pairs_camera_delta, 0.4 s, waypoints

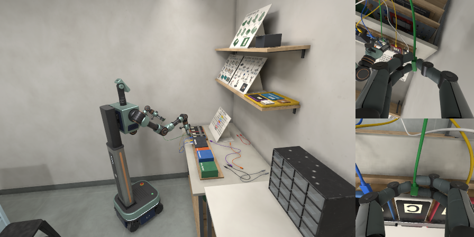R 131 194 2134, 28 90 33, -14 -30 94, 5, tips 0 -13 129, 12 8 130, -12 11 131. L -180 13 2277, 81 57 14, -15 -3 99, 3, tips 0 10 145, 12 -10 146, -12 -10 147. Base. Camera 1800, -8 -93 -35

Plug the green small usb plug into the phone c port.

R: position x=+9 y=-2 z=-1 rotation rx=-2.2 ry=+0.2 rz=-0.2 grip=-5 thumb thumb_x=+0 thumb_y=+11 thumb_z=-6 index index_x=+0 index_y=-8 index_z=-4 middle middle_x=+0 middle_y=-10 middle_z=-5 | L: position x=+1 y=+0 z=+0 grip=-3 thumb thumb_x=+0 thumb_y=-12 thumb_z=-6 index index_x=+0 index_y=+10 index_z=-4 middle middle_x=+0 middle_y=+12 middle_z=-5 | base forward=+0 left=+0 turn_left=-0.1
